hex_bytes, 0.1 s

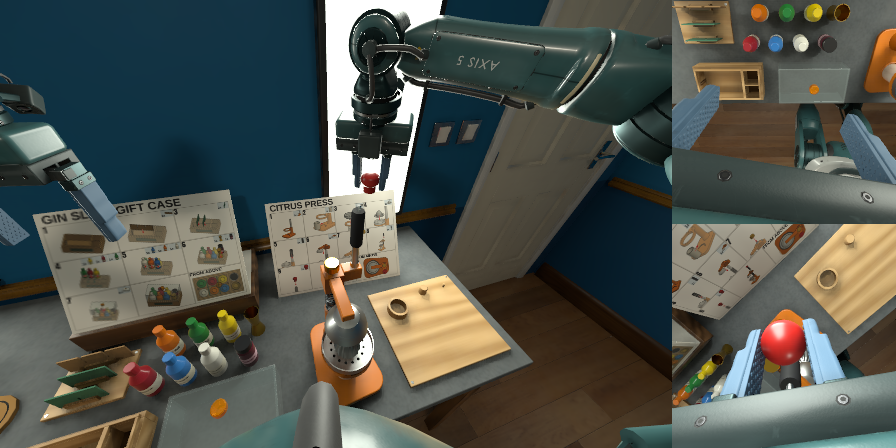R 64 191 385, 6 98 21, 96 0 -27, 35. L -338 174 215, 0 100 1, 100 0 6, 110. Base. Camera 617, 0 60 80, 100 0 0

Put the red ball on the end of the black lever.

7B17AD7A88857F7599FFF800800800800800800000800800800
